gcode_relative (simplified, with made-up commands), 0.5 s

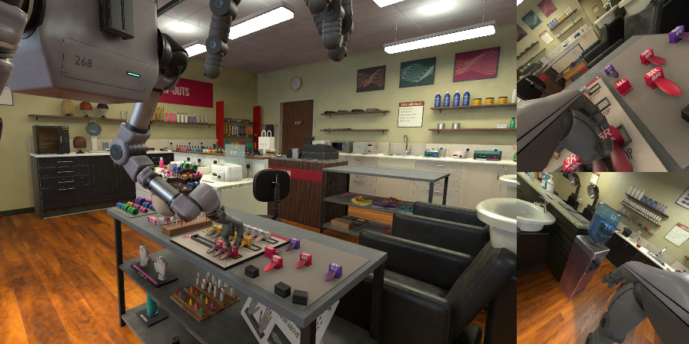R 541 -209 504, 6 12 -99, 100 3 7, 96, tips 15 -12 123, 26 105 124, 5 106 125, -16 106 122, -40 102 103. L 182 373 47, 3 1 -100, -36 -93 -2, 11, tips 16 -32 124, 21 -58 125, 5 -58 125, -12 -43 56, -28 -40 51. Base. Camera 639 -451 431, -40 91 -13, 91 41 1

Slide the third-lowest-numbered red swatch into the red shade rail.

T2 G91 G1 X-28.3 Y9.2 Z0.1 A0.0 B0.0 C0.0 S0.0
T2 M100 (middle) 0.0 -1.1 0.7
